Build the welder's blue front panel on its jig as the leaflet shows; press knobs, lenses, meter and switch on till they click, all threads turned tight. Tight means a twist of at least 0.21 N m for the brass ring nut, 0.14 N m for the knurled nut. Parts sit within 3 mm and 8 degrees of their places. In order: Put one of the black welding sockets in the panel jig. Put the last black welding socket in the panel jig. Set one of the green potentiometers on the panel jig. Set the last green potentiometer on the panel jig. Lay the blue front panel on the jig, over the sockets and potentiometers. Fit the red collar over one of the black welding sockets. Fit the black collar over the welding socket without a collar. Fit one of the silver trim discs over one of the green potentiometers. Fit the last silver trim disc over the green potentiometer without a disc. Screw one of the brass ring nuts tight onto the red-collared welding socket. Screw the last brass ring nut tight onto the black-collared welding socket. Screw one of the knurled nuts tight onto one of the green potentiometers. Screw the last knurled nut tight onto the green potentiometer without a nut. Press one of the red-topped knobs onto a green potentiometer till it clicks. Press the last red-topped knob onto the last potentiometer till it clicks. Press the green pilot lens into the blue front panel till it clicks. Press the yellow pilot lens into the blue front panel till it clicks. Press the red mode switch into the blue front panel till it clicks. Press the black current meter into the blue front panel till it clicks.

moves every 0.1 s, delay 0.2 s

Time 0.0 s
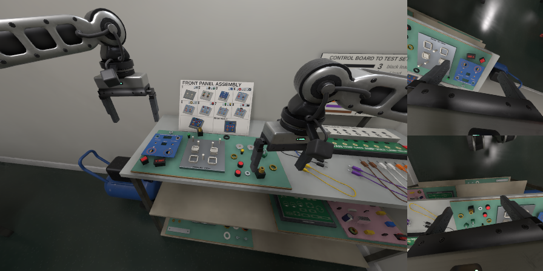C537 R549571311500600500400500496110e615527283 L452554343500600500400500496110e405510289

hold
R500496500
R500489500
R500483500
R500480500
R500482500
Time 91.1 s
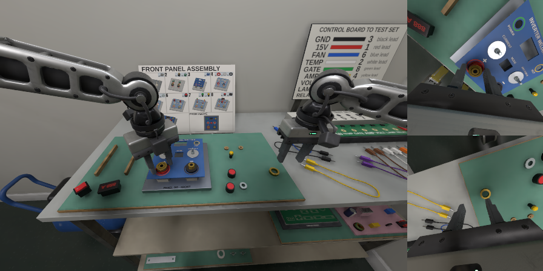C537 R567578324500600500400500500046e620531276 L472578317501600500573500569039e411499287

hold
hold
L500500500500512500480
L500500500500525500500
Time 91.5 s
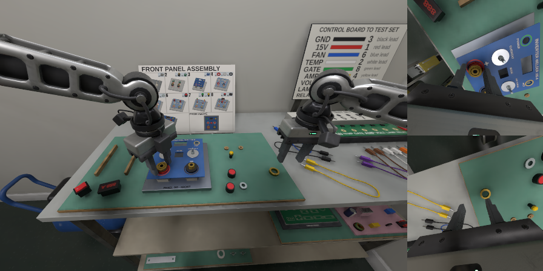C537 R567578324500600500400500500046e620531276 L472578317501600500556500583039e412497286

L500500500500539500500e497506502
L500500500500549500500
L500500499500554500500
L500500499500556500500
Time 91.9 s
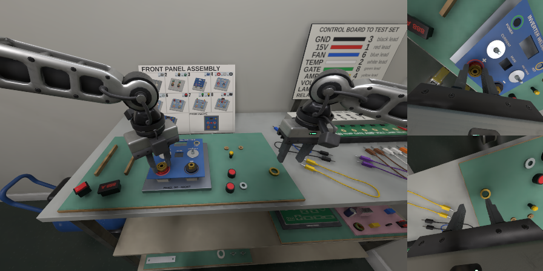C537 R567578324500600500400500500046e620531276 L473578317500600500580500560029e411499287

L500500499500556500500e496509503
L500500500500556500500
L499500500500556500500
L499500500500556500500
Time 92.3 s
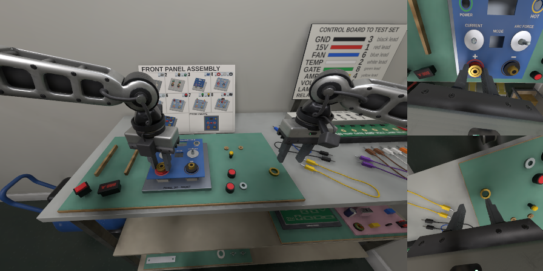C537 R567578324500600500400500500046e620531276 L473578317500600500599500483029e409504289

L499500500500556500500e496508501
L499500500500556500500
L499500500500556500500
L499500500500556500500e498506501
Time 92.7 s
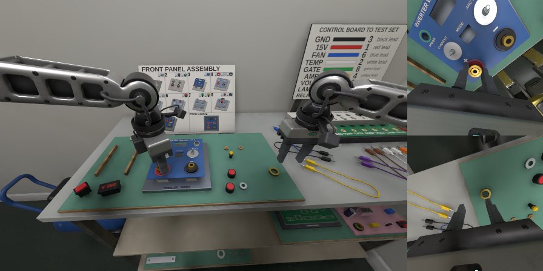C537 R567578324500600500400500500046e620531276 L473578317500600500554500416029e407508290

L499500500500556500500
L499500500500556500500
L499499500500555501500
L499500500500556501500e500505502
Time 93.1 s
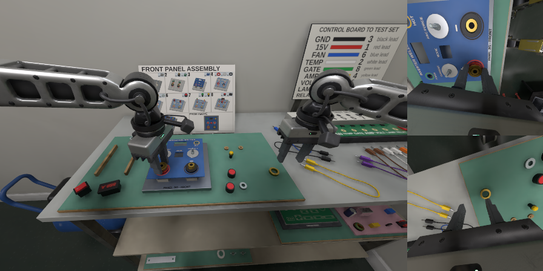C537 R567578324500600500400500500046e620531276 L473578317500600500465500406029e406511290

L500500500500557500500
L500500499500557500500
L500500499500557500500
L499500500500554501500e500504501
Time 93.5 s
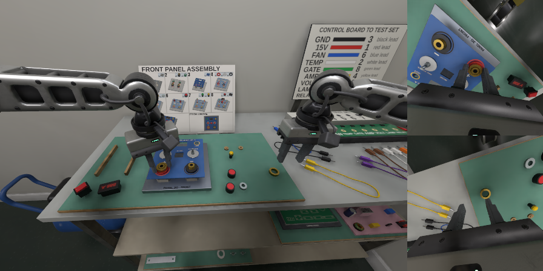C537 R567578324500600500400500500046e620531276 L473578317500600500408500461030e406514291

L499500500500546501500
L499500500500533500500
L499500500500518500500
hold
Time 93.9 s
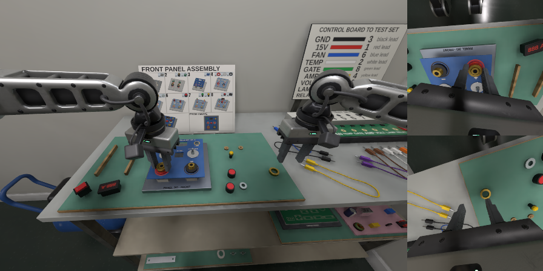C537 R567578324500600500400500500046e620531276 L473578317500600501405500530030e405517291

hold
L499500500500501500510
L499500500500501500509
hold
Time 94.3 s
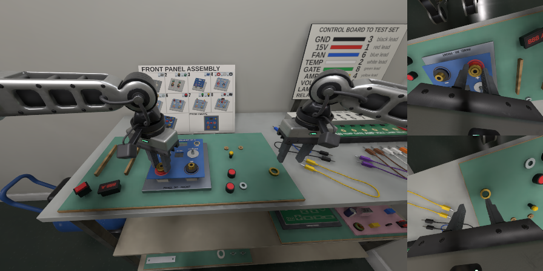C537 R567578324500600500400500500046e620531276 L473578317500600500408500539029e405517291

hold
R499500500 L501498500
R490499499 L501493500
R482498499 L499487502500498500500
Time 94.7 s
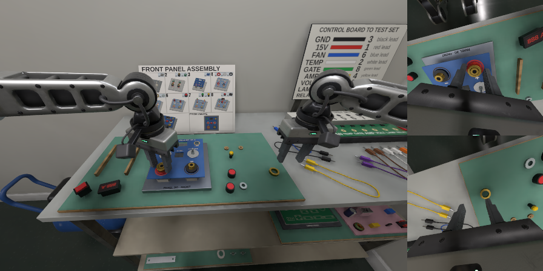C537 R567578324500600500400500500046e620531276 L472578317500600500408500540038e405517291

R482499499 L492485509500491500500
R487501499 L483486517500482500500
R493502499 L475489527500471500500
R497501500 L469493534499463500500e494496494
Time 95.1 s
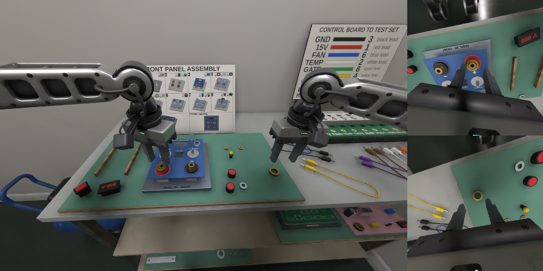C537 R561577323500600500400500500046e618531279 L470573320500600501405500532038e404516291

L465497537499460500500
L465498538500459500500
L464501538501459501500
L464502538501459501500
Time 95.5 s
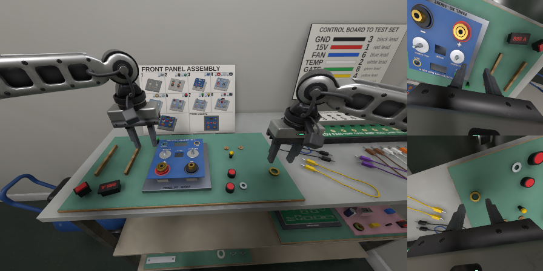C537 R559578323500600500400500500046e617531281 L457570334500600499402500479038e402515288

L465504538500459500500
L466505538500459500500
L467507536500461501500e513503510
L468509534501463501500e515504512
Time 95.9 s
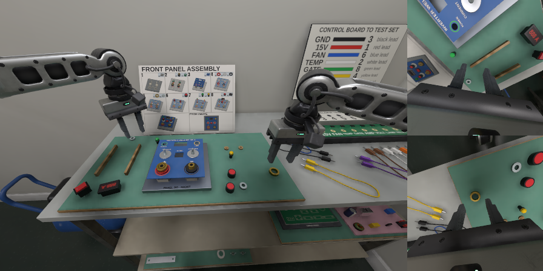C537 R560578323500600500400500500046e617531281 L442571350501600499433500426038e402516289

L474510529501469500500
L480511522501477500500
L488511514501486501500
L494509508500493501500
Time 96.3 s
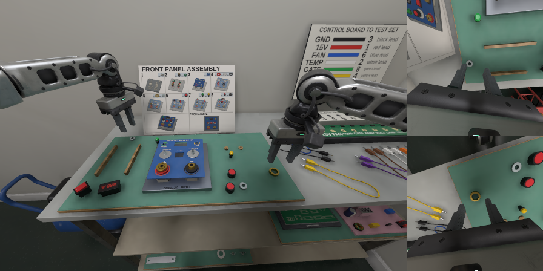C537 R560578323500600500400500500046e617531281 L429575364501600499477500403038e408519294

L498505503500497500500
L500502501
hold
hold
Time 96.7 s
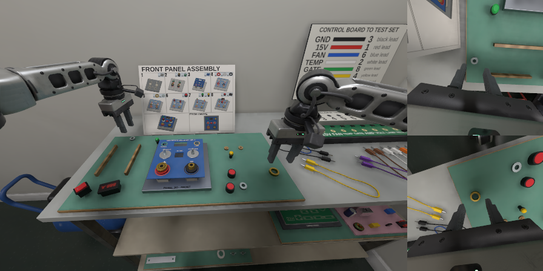C537 R560578323500600500400500500046e617531281 L427578367500600499488499401038e411522296

hold
R500510500
R500520500
R500526500
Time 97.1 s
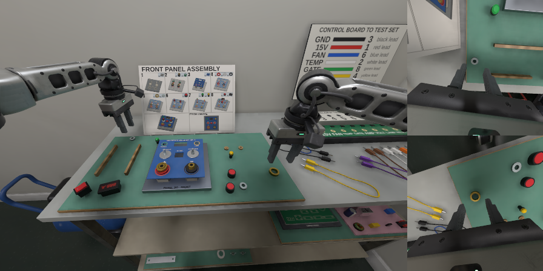C537 R560578323500600500400500500046e617531281 L427578367500600500488500401038e411522296

R500526499
R500521499
R500513500501500500500
R500506500
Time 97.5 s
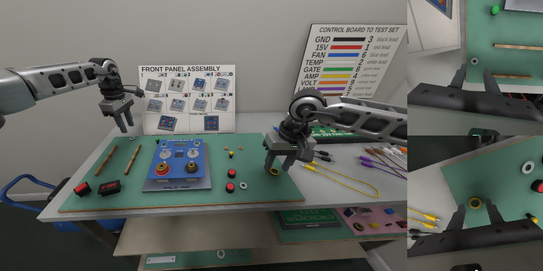C537 R560589323500600500400500500046e617535280 L427578367500600500487500401038e411522296

R500502500
hold
R500500500500500500474
hold
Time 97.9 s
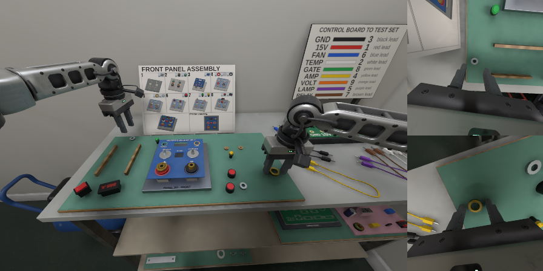C537 R559591323500600500400500500046e618536280 L427578367500600500487500401038e411522296

hold
hold
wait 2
R500493500
R498486500500499500500
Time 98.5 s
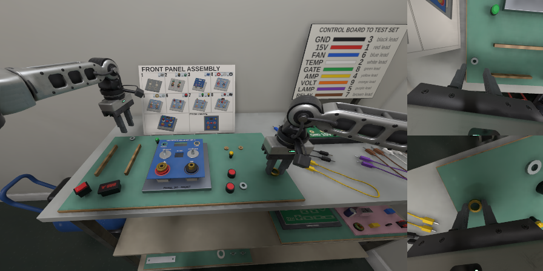C537 R559591323500600500400500500030e618536280 L427578367500600500488500401038e411522296

R487481499500496500500
R474480498500493500500
R462481497500491500500
R455482497500489500500e473489528
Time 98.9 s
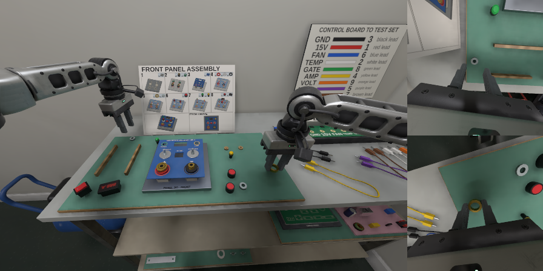C537 R556585323500600500400500496030e616535281 L427578367500600500487500401038e411522296

R452484496499487500500
R451485496499487500500
R451487496500487501500
R451489497501487501500
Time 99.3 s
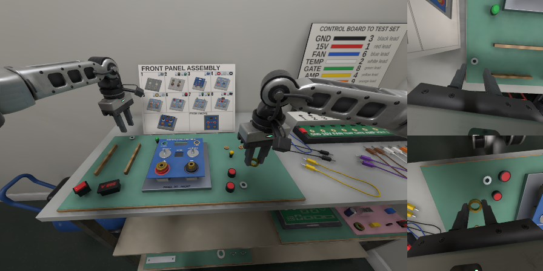C537 R539578322500600500402500481030e605530293 L427577367500600500488500401038e411521296

R451490496500487500500
R450491496500487500500
R451494496500488501500
R454496497500488501500
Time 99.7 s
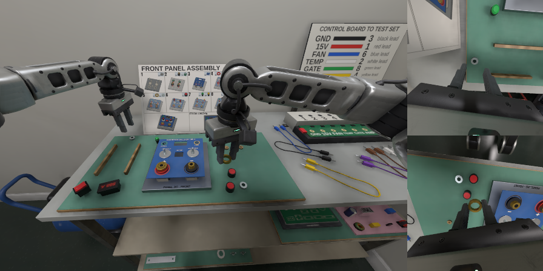C537 R516572320501600500408500460030e588527304 L427577367500600500487500401038e411521296

R462500497500490501500
R470503497501492500500
R481506498501495500500
R490506499
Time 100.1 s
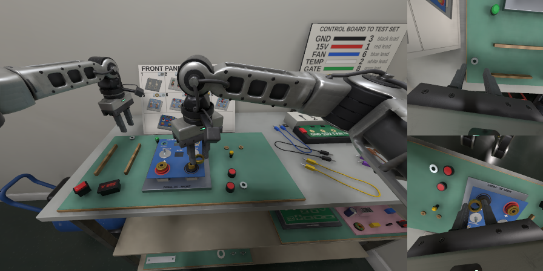C537 R498571318500600500416500446030e570526309 L427577367500600500487500401038e412521296

R496504500500499501500
hold
hold
hold
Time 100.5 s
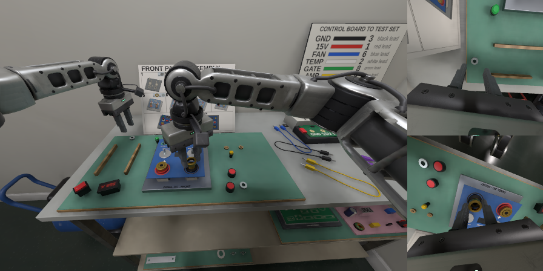C537 R493573318500600500418500443030e565527310 L427577367500600500487500401038e411521296

hold
R500502500
R500503500
R500505500
R501505500
R501505500
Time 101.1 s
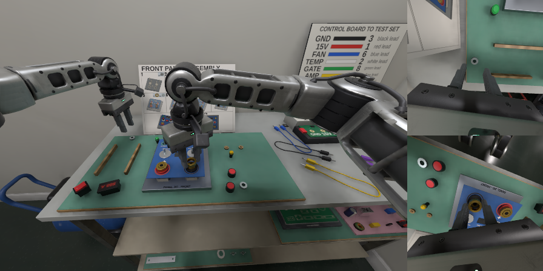C537 R493574318499600500418500443030e565527310 L427577367500600500487500401038e411521296

R500504500
hold
hold
R500501500500511500500
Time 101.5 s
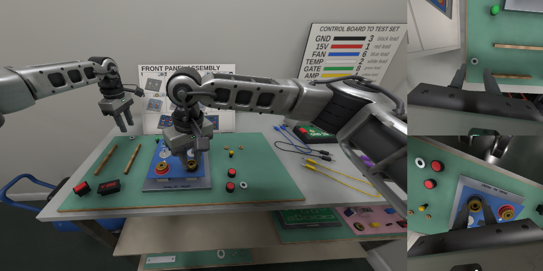C537 R494576318499600500418500443030e565528310 L427577367500600500487500401038e411521296

R500501500500524500500
R500501500500537500500e499496500
R500501500500547500500
R500501500500552500500
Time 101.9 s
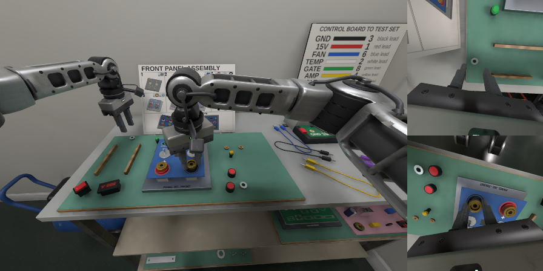C537 R494576318500600500409500458030e565528310 L427577367500600500487500401038e411521296

R500501500500552500500
R500501500500552500500
R500501500500553500500
R500501500500553500500
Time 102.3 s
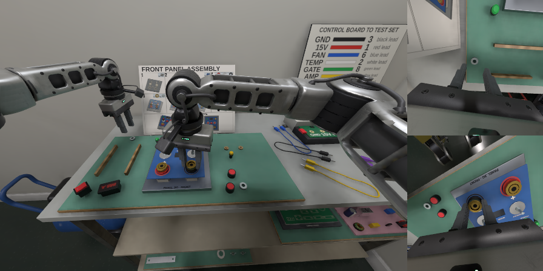C537 R494577318500600500402500519030e565527310 L427578367500600500487500401038e411522296

R500501500500553500500e501493499
R500501500500553500500
R500501500500553500500
R500501500500553500500
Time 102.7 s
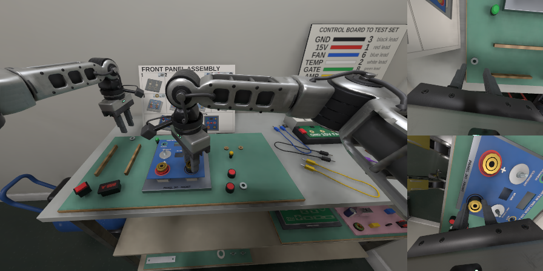C537 R494577318500600500451500587030e565525310 L427578367500600500487500401038e411522296

R500501500500553500500
R500501500500553500500
R500501500500553500500
R500501500500553500500
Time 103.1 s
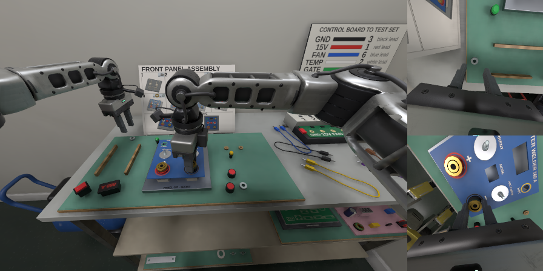C537 R494577318500600500527500596030e565523309 L427578367500600500488500401038e411522296

R500501500500553500500
R500501500500553500500
R500501500500553500500
R500501500500553500500
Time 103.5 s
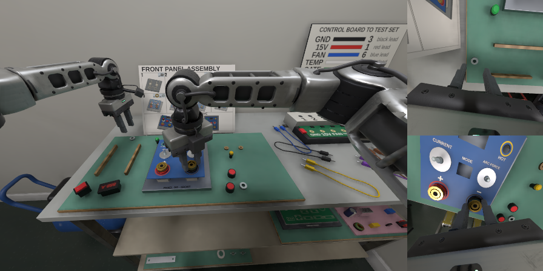C537 R494577318500600500587500550030e565522309 L427578367500600500487500401038e411522296

R500501500500553500500
R500501500500553500500
R500501500500553500500e499490498
R500501500500553500500
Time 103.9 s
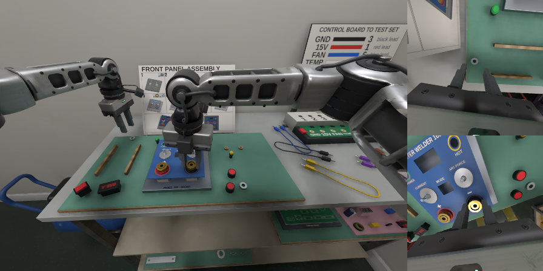C537 R493577318500600500597500474030e565520309 L427578367500600500487500401038e411522296

R500501500500551500500
R500501500500542500500
R500501500500528500510
R500501500500505500500
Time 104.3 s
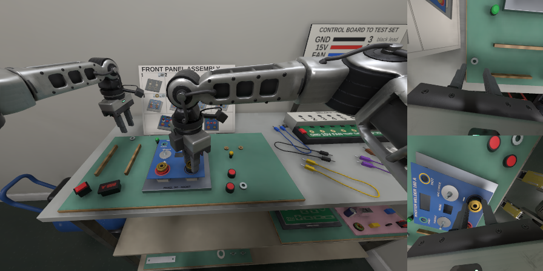C537 R493577318499600500551500414030e565516308 L427578367500600500487500401038e411522296

R500500500500482500500
R500499500500463500500
R500499501500451500500
R500500501500446500500
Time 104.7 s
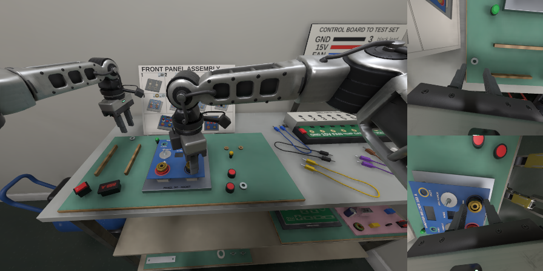C537 R494577318500600500541500409040e565516308 L427578367500600500487500401038e411522296

R500500500500445500500
R500500500500445500500
R500500500501445500500
R500500500501445500500
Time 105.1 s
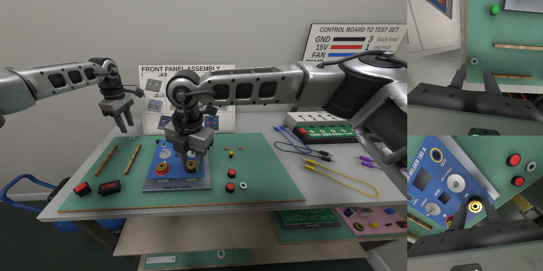C537 R493577318500600499588500453040e565519309 L427578367500600500487500401038e411522296

R500500500500445500500
R500500500500445500500
R500501500500445500500
R500501500500444500500
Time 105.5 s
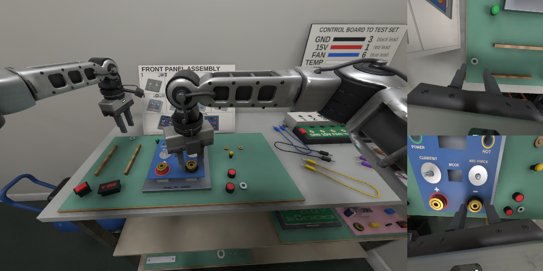C537 R494577318500600500591500541040e565522309 L427578367500600500487500401038e411522296

R500500500500444500500
R500500500500445500500
R500500500500445500500
R500500500500445500500
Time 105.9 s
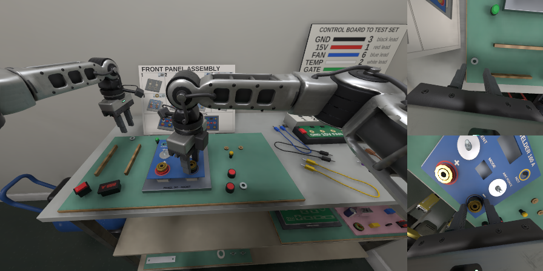C537 R494577318500600500532500595040e565524309 L427578367500600500487500401038e411522296

R500500500500445500500
R500500500500445500500
R500500500500445500500e500500500
R500500500500445500500
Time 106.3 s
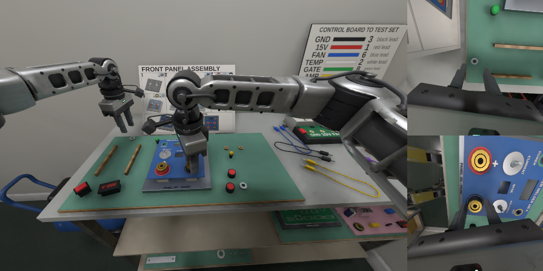C537 R494577318500600500454500589040e565526310 L427578367500600500487500401038e411522296

R500500500500445500500
R500500500500445500500
R500500500500444499500
R500500500500444499500
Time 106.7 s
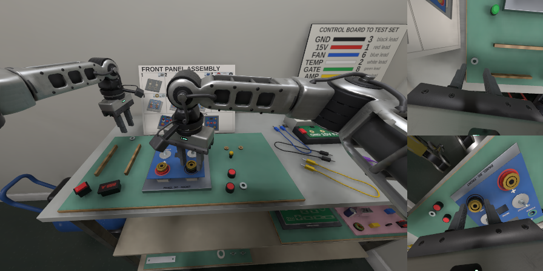C537 R494577318499600500404499527040e565527310 L427578367500600500487500401038e411522296

R499500500500445500500
R500500500500445500500
R500500500500447500500
R500500500500456500500
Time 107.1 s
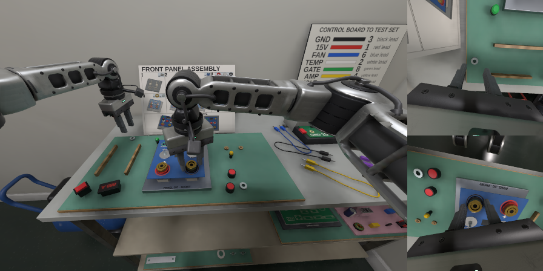C537 R493577318500600500414500449040e565528310 L427578367500600500487500401038e411522296

R500500500500468500500
R500500500500483500500
hold
hold
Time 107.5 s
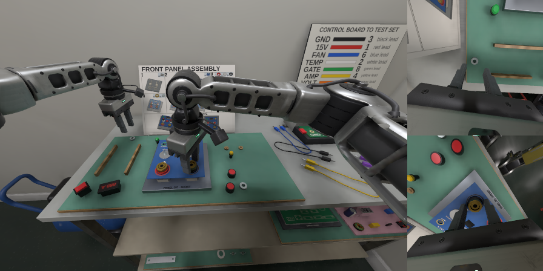C537 R493577318500600500463500407040e565529310 L427578367500600500487500401038e411522296

R500500500500511500480
R500500500500524500500
R500500500500539500500
R500500500500549500500
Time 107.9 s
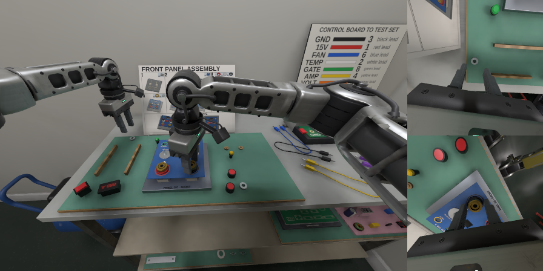C537 R493577318500600500462500408040e565530310 L427578367500600500487500401038e411522296

R500500500500554500500
R500500500500555500500e502494499
R500500500500555500500
R500500500500555500500
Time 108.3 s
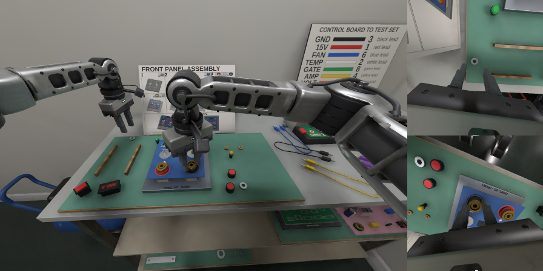C537 R493577318500600500413500451030e565529310 L427578367500600500487500401038e411522296

R500500500500556500500
R500500500500556500500
R500500500500555500500
R500500500500555500500
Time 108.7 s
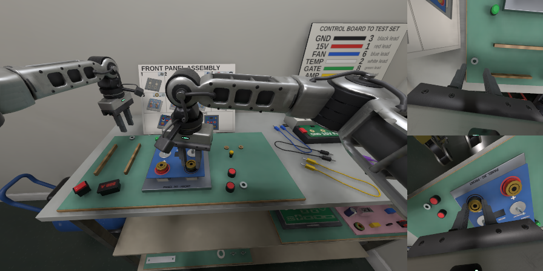C537 R493576318500600500402500520030e565526310 L427577367500600500488500401038e411521296

R500500500500555500500
R500500500500555500500
R500500500500556500500
R500500500501556500500
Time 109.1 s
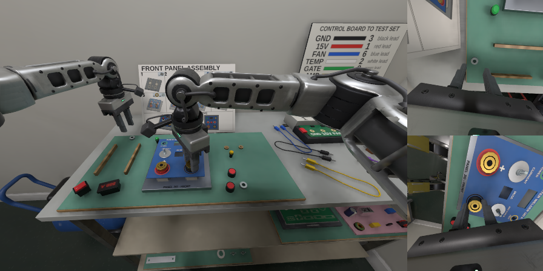C537 R494576318500600500456500590030e565525310 L427577367500600500487500401038e411521296

R500500500501555500500
R500500500500555500500
R500500501500555500500
R500500501500555500500
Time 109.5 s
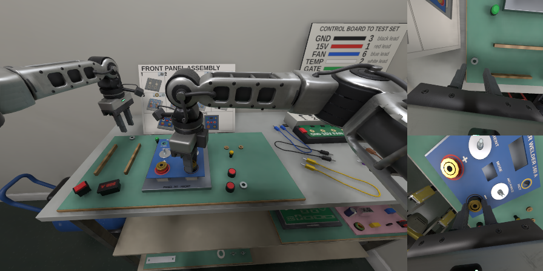C537 R494577318500600500535500594030e565523309 L427577367500600500487500401038e411521296

R500500501501556500500
R500500501501556500500
R500500501500555500500
R500500501500555500500e499491499
